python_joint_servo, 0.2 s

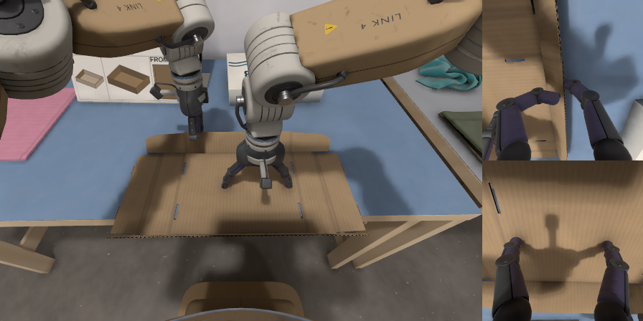R joints 117 -6 -114 92 -63 22 97, 368 -36 815, 0 0 -100, -1 100 0, 126, tips 0 -76 146, 0 75 147. L joints 113 -10 -128 46 -72 41 -33, 507 110 842, 0 0 -100, 100 0 0, 0, tips 0 2 147, 0 -11 108. Torso joints 373. Base. Head 0 52. Camera 111 0 1235, 61 0 -79, 0 -100 0
right.servo_j([2.045, -0.103, -1.982, 1.598, -1.102, 0.388, 1.699])
right.gripper.move(0.126)
right.move_thumb(0.000, -0.076, 0.146)
right.move_index(0.000, 0.075, 0.147)
left.servo_j([1.964, -0.179, -2.239, 0.802, -1.250, 0.722, -0.576])
left.gripper.move(0.000)
left.move_thumb(0.000, 0.002, 0.147)
left.move_index(0.000, -0.011, 0.108)
torso.move(0.373)
base.move(0.000, 0.000, 0.000)
head.move(0.001, 0.906)

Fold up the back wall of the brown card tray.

right.servo_j([2.027, -0.105, -1.993, 1.598, -1.094, 0.371, 1.701])
right.gripper.move(0.118)
right.move_thumb(0.000, -0.069, 0.148)
right.move_index(0.000, 0.071, 0.148)
left.servo_j([1.990, -0.149, -2.190, 0.865, -1.274, 0.690, -0.558])
left.move_thumb(0.000, -0.006, 0.142)
